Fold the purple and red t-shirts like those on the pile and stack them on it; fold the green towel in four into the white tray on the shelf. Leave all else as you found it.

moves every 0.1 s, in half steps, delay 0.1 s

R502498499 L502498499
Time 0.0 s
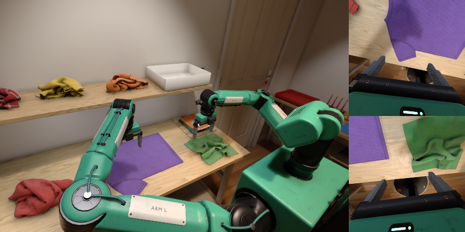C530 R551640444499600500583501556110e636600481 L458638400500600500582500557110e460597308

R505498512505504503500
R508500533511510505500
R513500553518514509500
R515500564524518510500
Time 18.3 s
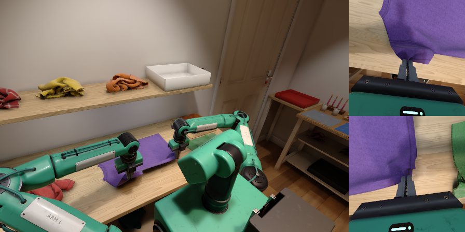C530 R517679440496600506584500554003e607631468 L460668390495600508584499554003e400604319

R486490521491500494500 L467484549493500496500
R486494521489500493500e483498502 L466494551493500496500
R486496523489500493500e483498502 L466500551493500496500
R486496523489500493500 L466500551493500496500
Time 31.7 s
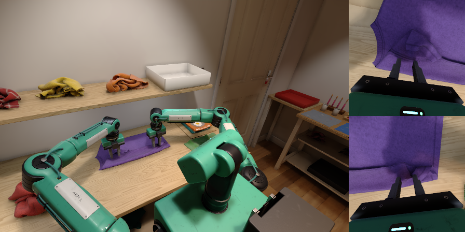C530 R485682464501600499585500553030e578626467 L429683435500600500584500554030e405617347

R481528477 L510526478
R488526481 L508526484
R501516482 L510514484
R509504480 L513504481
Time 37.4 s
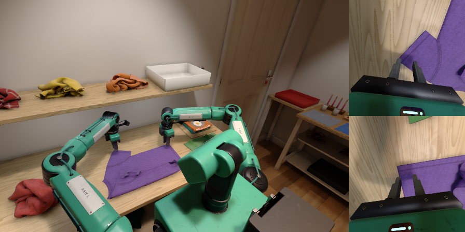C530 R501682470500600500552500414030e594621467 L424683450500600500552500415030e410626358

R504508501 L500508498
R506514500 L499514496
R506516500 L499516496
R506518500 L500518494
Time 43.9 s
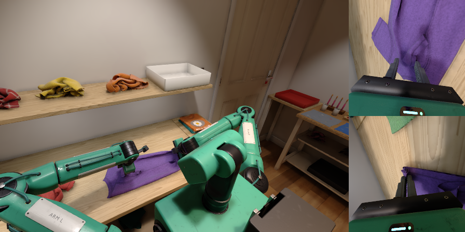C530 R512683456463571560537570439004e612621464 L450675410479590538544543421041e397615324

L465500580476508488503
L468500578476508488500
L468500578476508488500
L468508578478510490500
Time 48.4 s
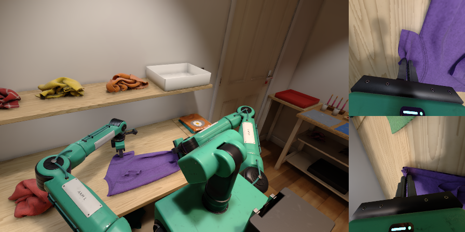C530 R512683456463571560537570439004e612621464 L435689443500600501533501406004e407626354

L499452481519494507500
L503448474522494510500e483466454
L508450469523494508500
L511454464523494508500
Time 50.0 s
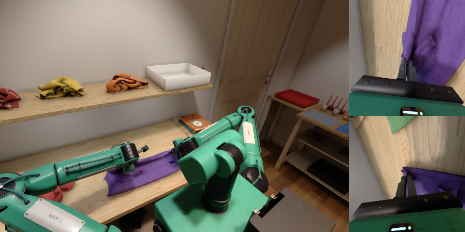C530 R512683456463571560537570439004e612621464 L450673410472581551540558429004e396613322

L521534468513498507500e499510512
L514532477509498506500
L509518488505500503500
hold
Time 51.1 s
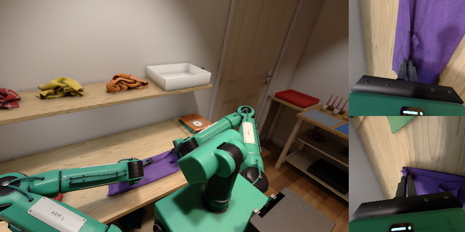C530 R512683456463571560537570439004e612621464 L453680404467576557538565435004e396616325

L493500511
R500498498502500500518 L496500507500498500522
R503498497 L499498504
R503498495500500500500 L500496500
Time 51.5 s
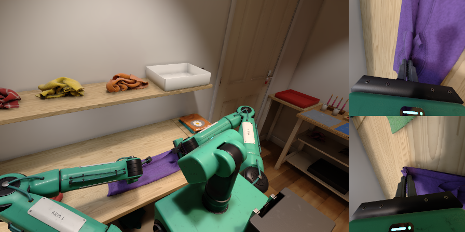C530 R512683456463571560537571440010e612621464 L452680407467576556538565435006e396617325

R503498495 L501494496
R504494491 L504492491
R510490486 L510488486
R513484481 L513482481
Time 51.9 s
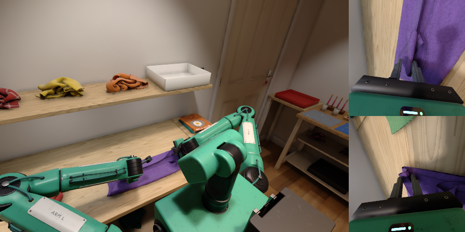C530 R513683455463571560537571440022e612620464 L452679406467576556539565435026e396616325

R516476477 L515474475
R513468472497496497500 L513470474498496500500
R509462471491490494500e522474487 L512470478493490496500
R505468479489488493500e524476486 L510476486491488496500
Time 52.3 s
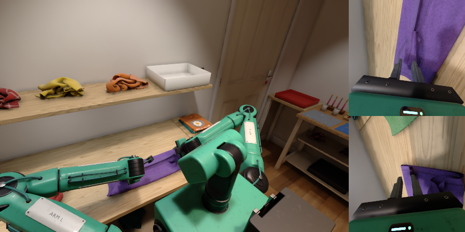C530 R515678450463572559538570440022e614618463 L454675402467576556539565435026e397613323

R503482488
R501494496
hold
hold
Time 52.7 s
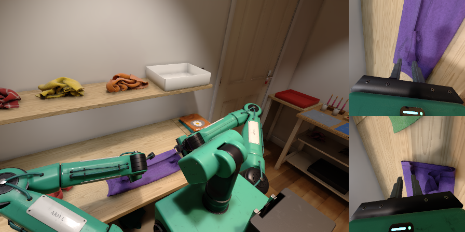C530 R516674448462575554544566439022e617615461 L456672400465579551544561435026e398610324

R501496496497492495500 L499496504499490498500
R500492494496482491500 L498494510496482493503e510488517
R500490494495476488500 L496492516492476490500
R498490493493474486503 L494492515491472487503
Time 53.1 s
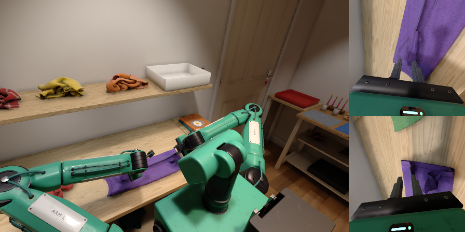C530 R516673447461578549551563441022e620615460 L455671402464581546552558437029e400608327

R496490491493472486500 L494494515491470487500
R499490489493472486503 L494494515493470488500
R499490489491472485500 L496494516493470488500
R499490489491472485500 L494494515491470487503
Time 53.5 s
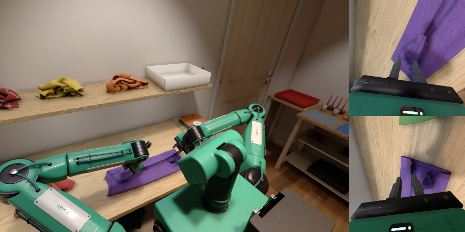C530 R516671445461584537568553450027e622614459 L454670405463587533569549447030e402608332

R497492489493470486500e500494498 L495496513491470487500
R499494487493470486500e497492497 L495498513490470489500
R499494487493472486500 L497498512490472489500
R499494487493472486503 L497498512491472487503
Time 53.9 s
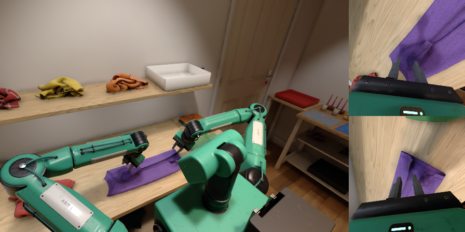C530 R515670443464590525583543464027e623613459 L453670409466592519583539461033e404608337

R499494487494472484500 L495498511493470488500
R499494487496472484500 L497500512495470488500
R499496489500472485500 L497500512497470487500
R499496489503472486500 L497500512499470487500e502506509
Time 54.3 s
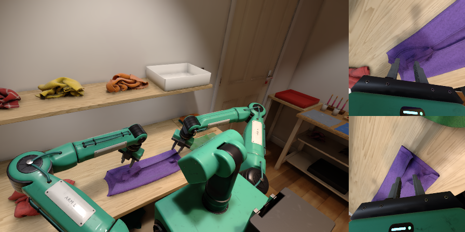C530 R515669441469594516592533478030e621613459 L452670411471595508592530476036e405609340

R499494487505470487500 L497502514501470488500e500504506
R499494487503470486500 L497504514501470488503
R499496487503472486500 L497506514502468486500
R497496487503472486503 L499506512502468486500
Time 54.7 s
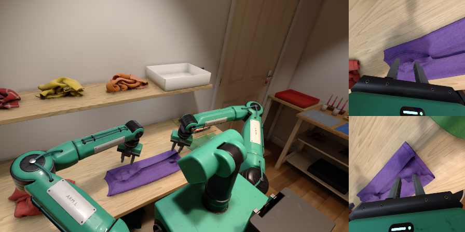C530 R515669439476596512597524500030e617611460 L451671414479598502598521497039e405610341

R497496487503470486500 L499506510501470488500
R498496485503470486500e471486501 L500508508501470488500
R498498485505470487500 L500510506501470488500
R498498483505472487500 L501510504502470486500
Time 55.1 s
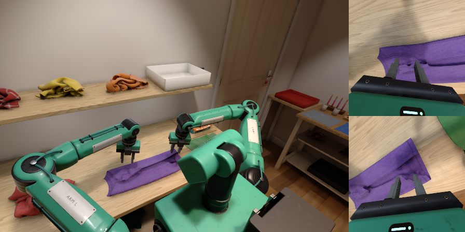C530 R514668437483598510597515521033e611609461 L451673417488599499597512519039e404613342

R498498483505472487500 L502518500503468488500
R496498483509472488500 L505524497502468490500
R494498484508474492500 L506530491502472492500e492514492
R496498484508478494500 L507530489504478493500e492510490
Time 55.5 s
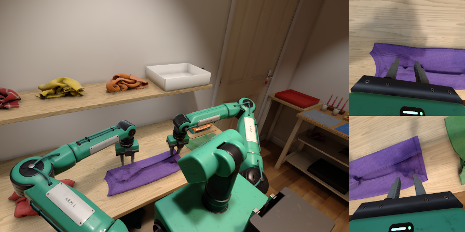C530 R513668434490599512591504541033e605607461 L451677417497600499591504541039e402616341

R498498491505486497500 L510520484503488497500e492510490
L516508477500496498500e494506492
R500498498500500500500 L522502471
L523500467
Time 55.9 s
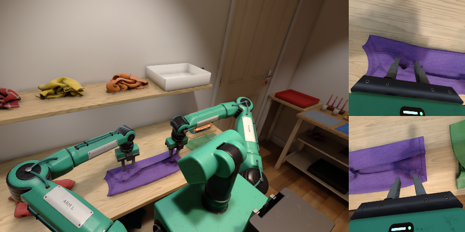C530 R512668432491598515586500551033e602606461 L453681414500600500586500551039e401618339

L524498463
L524498463
L524502463
L524504463
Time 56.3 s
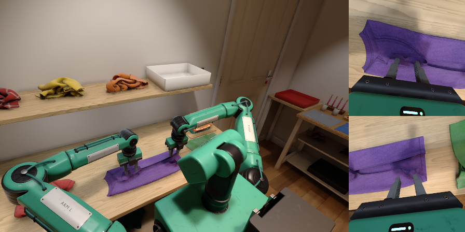C530 R512668432492599515586500551033e602606461 L459682406500600500586500550039e399617336

L523508465
L523508467e500494494
L521508468
L520502470
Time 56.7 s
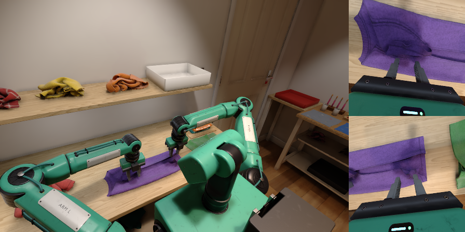C530 R512668432492599515586500551033e602606461 L463683400500600500586500550039e399617334

L517492475
L511478482
L503462488
L497454495
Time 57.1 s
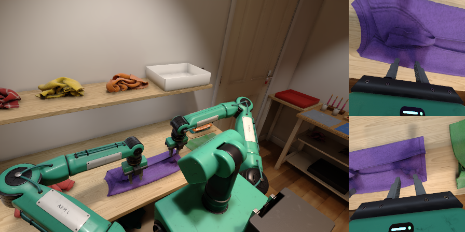C530 R512668432492599515586500551033e602606461 L466682395500600500586500550039e399615333

L496468499
L498488500
L500498498
hold
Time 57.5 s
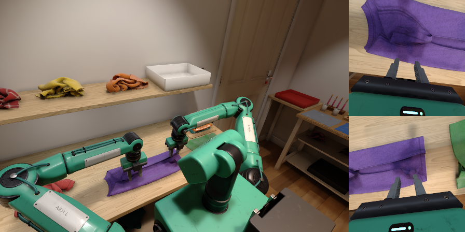C530 R512668432491599515586500551033e602606461 L466676395500600500586500550039e399613331

R500498494 L498498500
R487498476502500500500 L478494507
R472498458503500503500e449476491 L451490512498500500500
R456498439505500503500 L432486516498502500500
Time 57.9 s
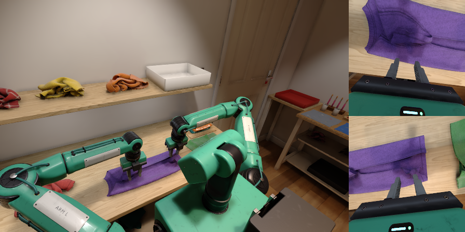C530 R512668430491598515586500550033e600605460 L464675396500600500586500550039e399614330

R447498431507502504503 L423486520499502498497
R442500429507502504500 L424488522497502497500e489512477
R439500433507502504500 L431490520496502499500e492510483
R436498436507500504500 L442492518498504501500e496506493
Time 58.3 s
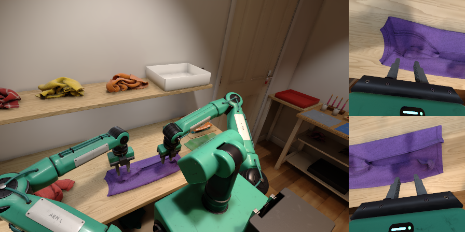C530 R501668417489597520587500550036e582598457 L449673400502600498587499549036e396616324

R433498440507500506500 L452494517498504500500e497506497
R429502445505502505500 L463498515498502500500
R426504448505502503500 L470500513496502499500
R426508452505502503500e410494455 L474504514
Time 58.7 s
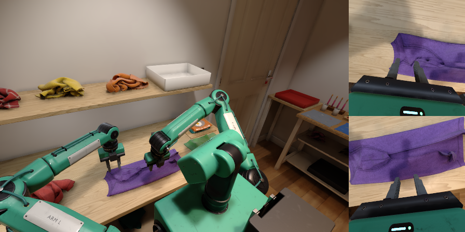C530 R486668404487596525587500549036e562593449 L438672403503600495588499547036e395618323

R426512452505502503500e415498452 L476506513498502500500
R425514454503502503500e417506452 L481510512498502500500
R425518456503502503500 L483512510496502499500
R424522460505502505500 L485514511
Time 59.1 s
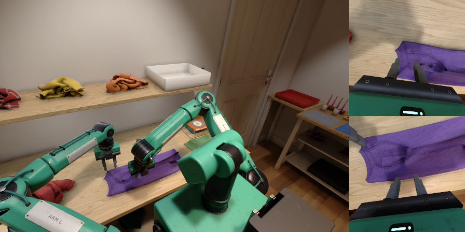C530 R470671394486595528588499547036e543593439 L432674406504600493589500546036e395619324

R423526462505502505500 L488516507498502500500
R423526464505502503500 L490520506498502500500
R423526468505502503500 L495522505496502499500
R430524476 L497520503
